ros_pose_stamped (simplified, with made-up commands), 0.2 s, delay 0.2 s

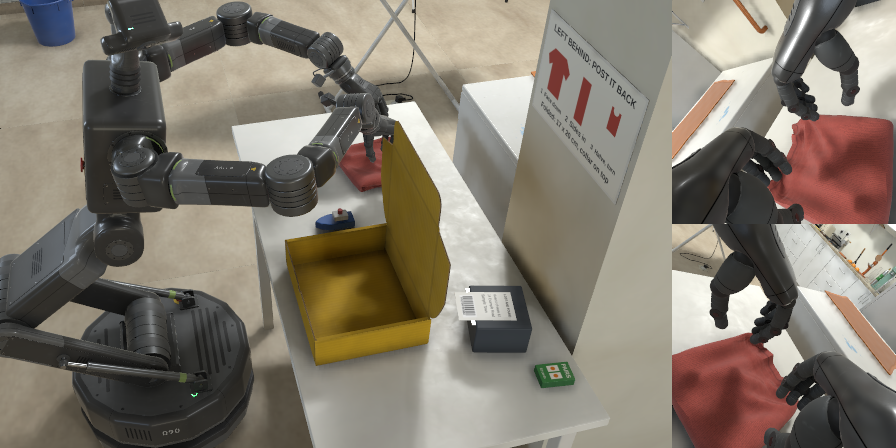R 631 -65 98, 5 3 -100, 82 57 6, 34, tips 15 23 124, 21 71 125, 4 71 125, -12 71 122, -27 73 109. L 632 55 99, 6 -3 -100, -82 57 -6, 33, tips 15 -23 124, 21 -71 125, 4 -71 125, -13 -72 122, -27 -74 109. Base. Camera 146 -1503 1187, 19 73 -66, 97 -25 0
right_pose: {position: {x: 0.6314, y: -0.0653, z: 0.0976}, orientation: {x: 0.461, y: 0.887, z: 0.025, w: 0.016}}
right_gripper: {position: 0.0337}
right_thumb: {thumb_x: 0.0150, thumb_y: 0.0226, thumb_z: 0.1242}
right_index: {index_x: 0.0207, index_y: 0.0711, index_z: 0.1253}
right_middle: {middle_x: 0.0039, middle_y: 0.0714, middle_z: 0.1251}
right_ring: {ring_x: -0.0121, ring_y: 0.0712, ring_z: 0.1218}
right_little: {little_x: -0.0273, little_y: 0.0734, little_z: 0.1094}
left_pose: {position: {x: 0.6318, y: 0.0548, z: 0.0986}, orientation: {x: -0.462, y: 0.886, z: -0.027, w: 0.017}}
left_gripper: {position: 0.0335}
left_thumb: {thumb_x: 0.0149, thumb_y: -0.0227, thumb_z: 0.1242}
left_index: {index_x: 0.0207, index_y: -0.0710, index_z: 0.1254}
left_middle: {middle_x: 0.0042, middle_y: -0.0714, middle_z: 0.1250}
left_ring: {ring_x: -0.0129, ring_y: -0.0717, ring_z: 0.1216}
left_little: {little_x: -0.0271, little_y: -0.0739, little_z: 0.1088}
base: {forward: 0.0000, left: 0.0000, turn_left: 0.000}

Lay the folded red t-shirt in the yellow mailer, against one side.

right_pose: {position: {x: 0.5889, y: -0.0654, z: 0.0971}, orientation: {x: 0.462, y: 0.887, z: 0.001, w: 0.001}}
right_gripper: {position: 0.0338}
right_thumb: {thumb_x: 0.0149, thumb_y: 0.0232, thumb_z: 0.1241}
right_index: {index_x: 0.0207, index_y: 0.0714, index_z: 0.1253}
right_middle: {middle_x: 0.0039, middle_y: 0.0723, middle_z: 0.1254}
right_ring: {ring_x: -0.0121, ring_y: 0.0713, ring_z: 0.1217}
right_little: {little_x: -0.0273, little_y: 0.0736, little_z: 0.1094}
left_pose: {position: {x: 0.5894, y: 0.0559, z: 0.0978}, orientation: {x: -0.462, y: 0.887, z: -0.003, w: 0.003}}
left_gripper: {position: 0.0336}
left_thumb: {thumb_x: 0.0149, thumb_y: -0.0222, thumb_z: 0.1244}
left_middle: {middle_x: 0.0042, middle_y: -0.0719, middle_z: 0.1254}
left_little: {little_x: -0.0271, little_y: -0.0740, little_z: 0.1088}
